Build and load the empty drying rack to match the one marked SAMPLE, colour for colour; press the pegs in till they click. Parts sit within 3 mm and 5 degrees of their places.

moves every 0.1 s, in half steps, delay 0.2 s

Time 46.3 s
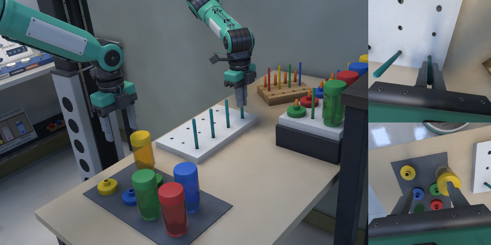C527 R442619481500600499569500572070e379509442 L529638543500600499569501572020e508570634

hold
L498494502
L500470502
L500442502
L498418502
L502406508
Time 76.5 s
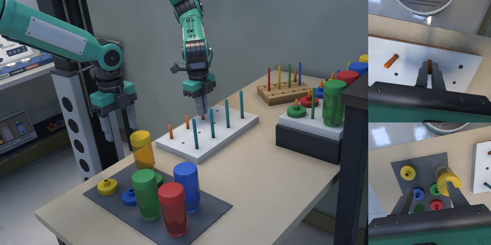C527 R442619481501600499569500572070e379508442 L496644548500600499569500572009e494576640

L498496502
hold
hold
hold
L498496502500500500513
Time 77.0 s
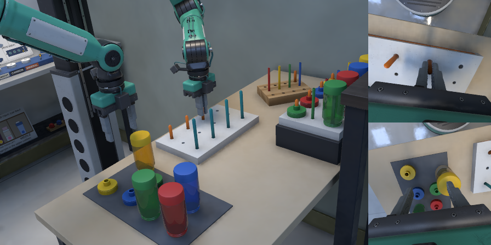C527 R442619481500600499569500572070e379508442 L496644548500600499569500572009e494577641

hold
L500498502
hold
L500494502
L500472502
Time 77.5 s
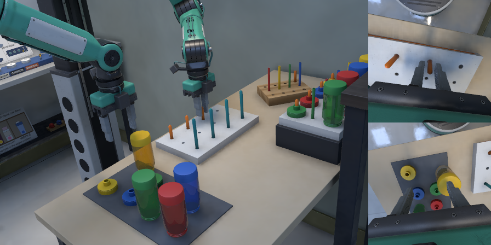C527 R442619481500600499569500572070e379508442 L496644548500600499569500572022e494577641

L501446504
L505424507
L515416513
L542436528
L570462544
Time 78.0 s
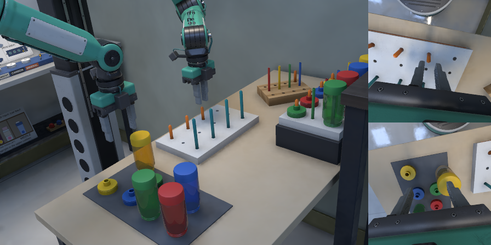C527 R442619481500600499569500572070e379508442 L498629549500600499569501572022e497575643

L582480553
L584486555
L586488555
L584490553
L584492553
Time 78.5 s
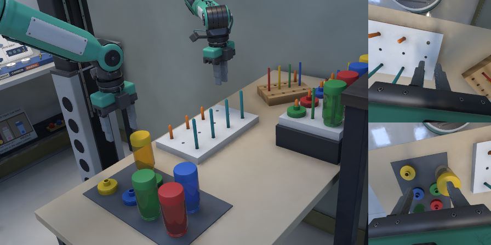C527 R442619481500600499569500572070e379508442 L520622562500600499569501572022e507568655

L584492553e537466535
L584492553
L586492553
L584492553
L584490553
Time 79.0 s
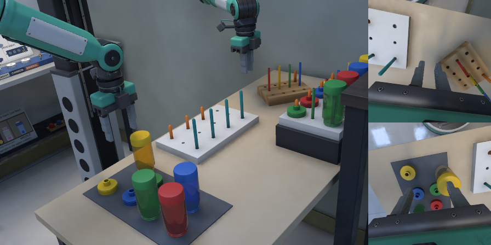C527 R442619481500600499569500572070e379509442 L544620576500600499569500572022e516559666

L584490553
L584492553
L583492551
L581494551
L584496553
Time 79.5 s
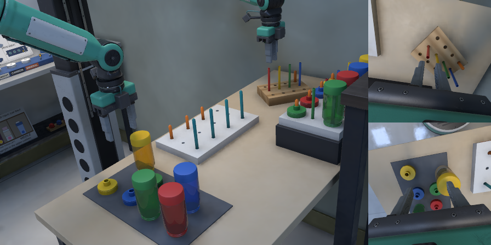C527 R442619481500600499569500572070e379509442 L568619591500600499569501572022e522551671

L581502549
L565512542502500500500
L547518532
L524514518
L507502505
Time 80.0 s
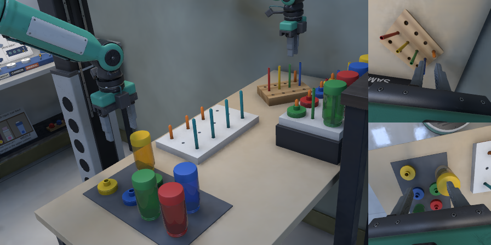C527 R442619481500600499569500572070e379509442 L588621603499600500569500572022e526547670

hold
hold
hold
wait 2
L496498499
hold
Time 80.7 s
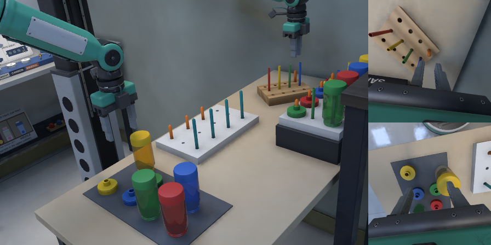C527 R442619481500600499569500572070e379509442 L589622603500600500569500572022e526547670

hold
hold
L498518500
L498540502
L498548500
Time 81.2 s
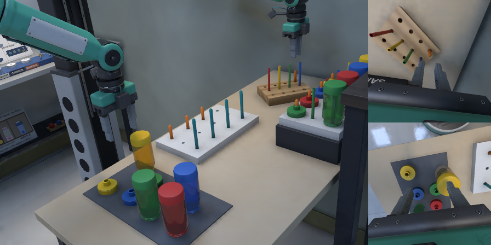C527 R442619481500600499569500572070e379509442 L589623603500600500569500572022e526548669

L498548500
L498548500
L498548500
L498544500
L498536500
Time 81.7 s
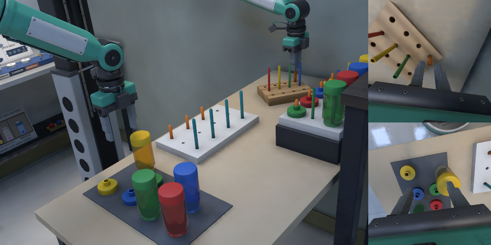C527 R442619481500600499569500572070e379509442 L589638603500600500569500572022e524553664

L498520500
L498504500
hold
hold
L498498500500500500478
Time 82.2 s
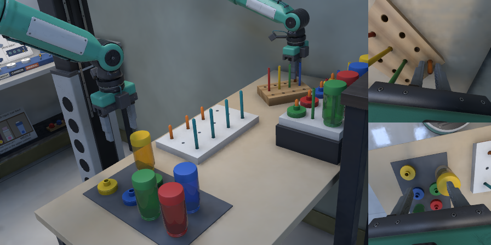C527 R442619481500600499569500572070e379509442 L589643603500600500569500572022e523554661

L498498500
hold
hold
L498494502
L498470502
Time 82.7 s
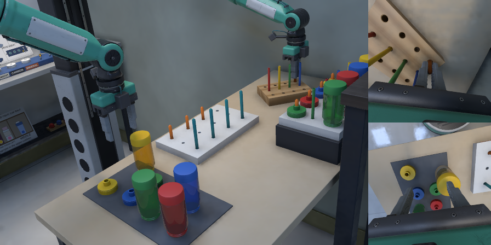C527 R442619481500600499569500572070e379509442 L589643603500600500569500572009e523554661

L498442500
L498418500
L496402501
L489398498
L480404492
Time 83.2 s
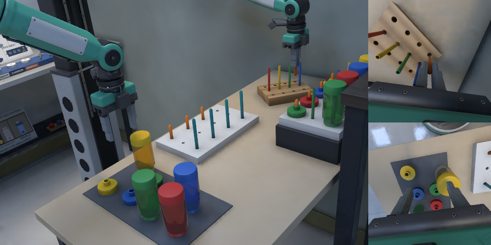C527 R442619481500600499569500572070e379509442 L588626603500600500569500572009e525549669

L453426477e506480521
L428450463
L414474458
L407492453
L407504451
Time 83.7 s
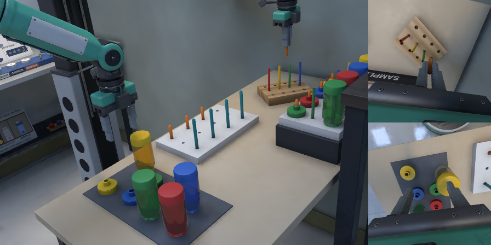C527 R442619481500600499569500572070e379508442 L574609596500600500569500572009e525546675

L407510453498500500500
L407512453
L410512454
L409512452
L407512453
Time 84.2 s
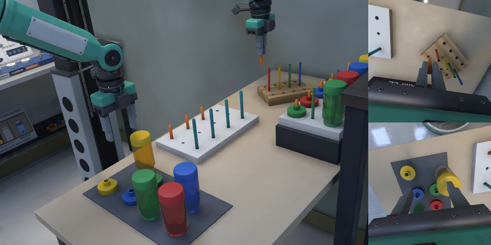C527 R442619481500600499569500572070e379508442 L549611582500600499569500572009e519554671

L408514455
L410518456
L412524456
L416534457
L425552462
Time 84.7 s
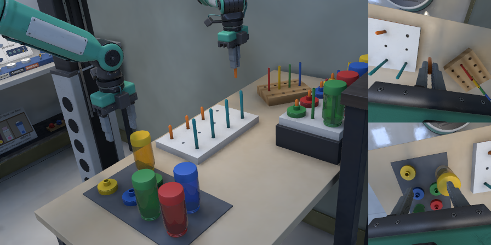C527 R442619481500600499569500572070e379508442 L524616569500600499569500572009e511564662

L437566469
L460568481
L480560492
L492534500
L498510502
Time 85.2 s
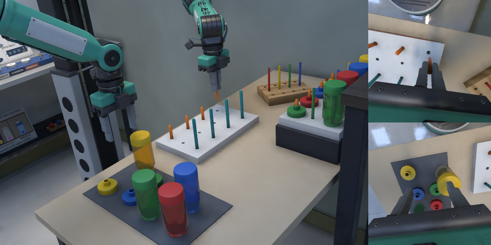C527 R442619481500600499569500572070e379508442 L510633562500600500569500572009e502571655

L500500502
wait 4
L500498502
hold
hold
R519500513 L500514502
R541502525 L500528502
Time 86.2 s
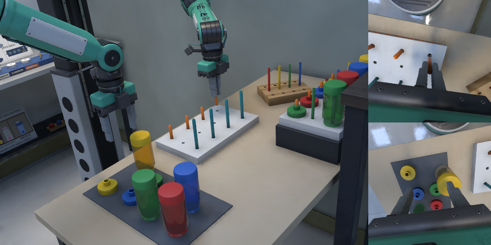C527 R442619481500600499569500572070e379509442 L510634562500600499569501572009e501571655

R548502529 L500526502
R544500526 L502520502
R525502515 L500520502
R507504507 L498522502
R498506502 L498526502
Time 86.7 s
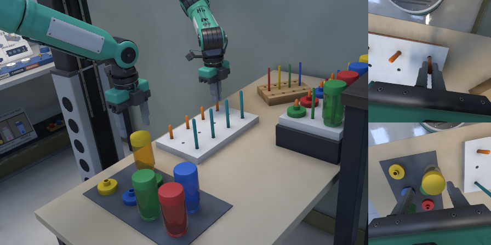C527 R452620487500600499569500572070e390512444 L510640561499600500569501572009e500572653

R498512500 L500528502
R500530500 L500522502
R502546500e516522509 L500512502
R500538502e518518509 L498504502
R500522502 L499496504
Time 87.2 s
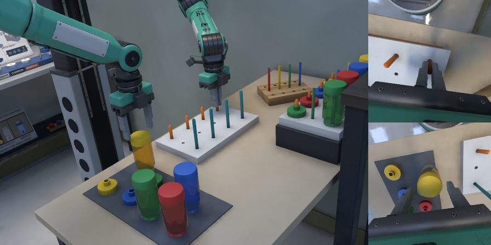C527 R452626487500600500569500572070e392516445 L510644561500600499569500572009e499573653

R498510502
L498496502
hold
hold
R500498500500500500460 L500496502500500500513
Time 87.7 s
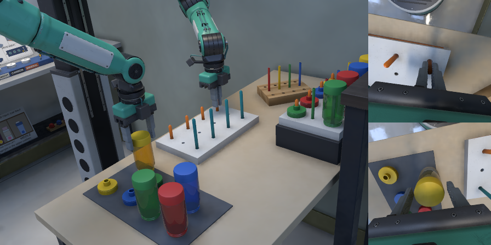C527 R452630487500600500569500572070e393517446 L510644561500600499569501572009e499573653

R500498500500500500460
R498498502500500500460
R498498502498500500490
R498498502498500500490
R498498502500500500490
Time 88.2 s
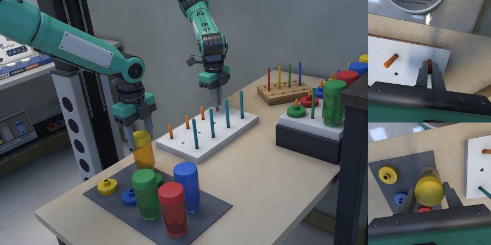C527 R452630487500600499569500572055e393517446 L510644561500600499569501572009e499573653

R498494502 L498494502
R500470502 L496472503
R500442502 L501446504
R499418504 L514430509e529484511
R505404507 L529424515
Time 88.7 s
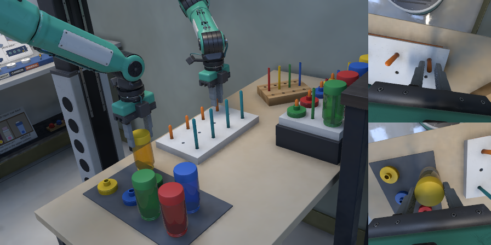C527 R453626487500600499569500572055e391514444 L510640562500600499569501572022e500572654

R524406520 L556442526
R546420536 L578464536
R565440551 L589476540
R577456558e587492516 L592482541
R581472562e594500524 L592486543
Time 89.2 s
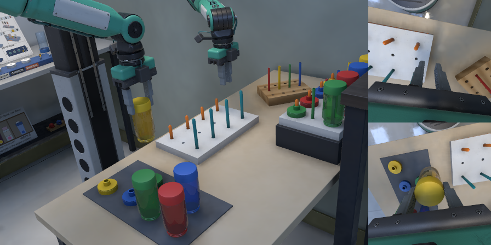C527 R462601494500600499569500572055e397505443 L527624569500600499569501572022e510565661

R582480564e596506532 L590486542
R580484564 L587484540
R581486562 L587484540
R581488562 L591484539
R581488562 L589488540
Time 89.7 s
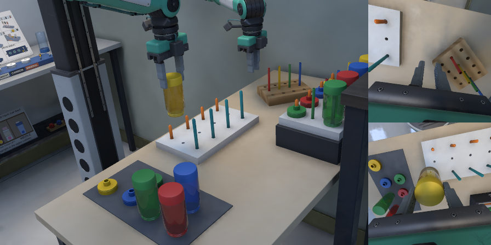C527 R483596509500600499569501572055e423506452 L550621579500600499569501572022e519556667

R581488562 L589490540
R581486562 L585496538
R579486562 L571506531
R579488562 L551514523502500500500
R579492560 L525510512
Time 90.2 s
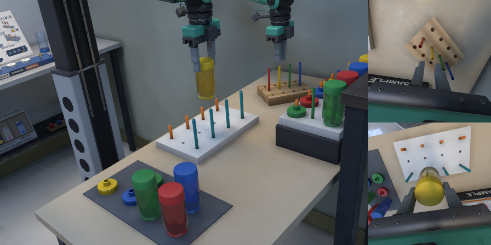C527 R506593526499600499569501572055e445509468 L575619590500600499569501572022e525550667

R577498558 L505502503
R563508549
R546516536
R524512518
R505504503
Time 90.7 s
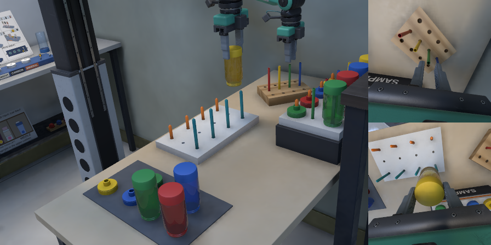C527 R527594542499600499569501572055e459512487 L581622592500600500569500572022e526550666

hold
R496498499500500498500
R496498501
hold
hold
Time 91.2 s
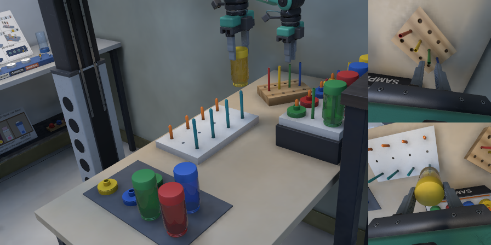C527 R529595543500600499569500572055e460512488 L581622592500600500569500572022e526550666

hold
R495498497 L496498499
R493498495 L493496497
hold
hold
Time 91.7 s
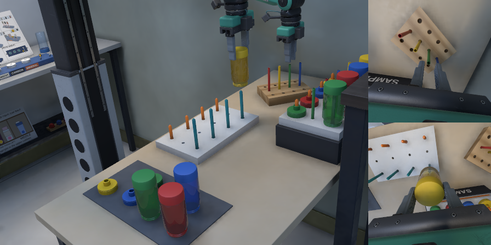C527 R529595543500600499569501572055e459512488 L581622592500600500569500572022e526550666

hold
R500532502 L498514500
R500568502 L498532500
R500584500 L498552500
R500582498 L498564500
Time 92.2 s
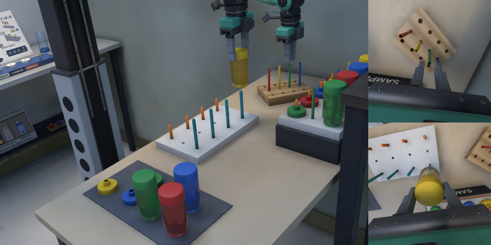C527 R529601543500600499569501572055e460516490 L580624592500600500569500572022e525551665

R496576499 L496554499
R496564499 L496532501
R496546501 L496512501
R496530501 L498502500
R498516498
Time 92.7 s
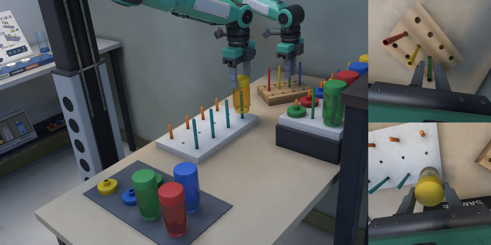C527 R529622543500600499569501572055e459527498 L580637592499600500569500572022e523555660

R498508498
hold
hold
R498500500500500500510 L496496501500500500478
R498500500500500500509
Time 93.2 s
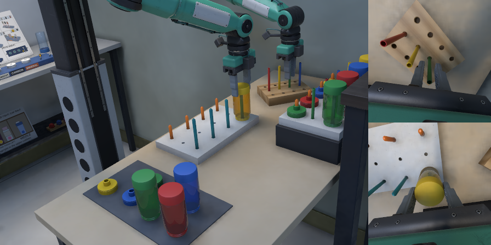C527 R529626543500600499569501572055e458529499 L580638592500600500569500572022e523555660

L498498500
hold
R496492499 L498494500
R496470501 L496470501
R496442499 L496440501
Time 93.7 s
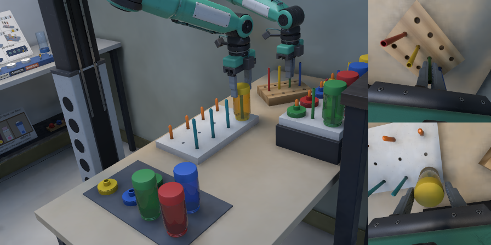C527 R529625543500600499569501572064e458529499 L580637592500600500569500572007e523555660

R492422489 L496414501
R486418478500500500506 L493400497
R474444448 L484396489
R462476418 L469404477500500500500e518476511
R455494405 L447424459
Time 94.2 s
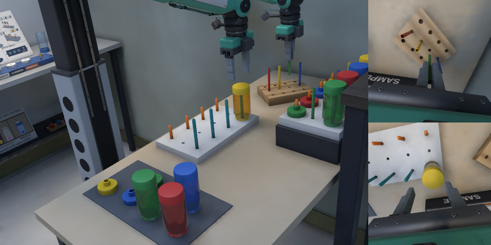C527 R527608537501600498569501572070e456518487 L579615591500600500569500572007e526549667

R453502403 L430446446
R453506405 L419466438
R455508407 L416480435
R455508407 L414488435
R453508407 L414490435
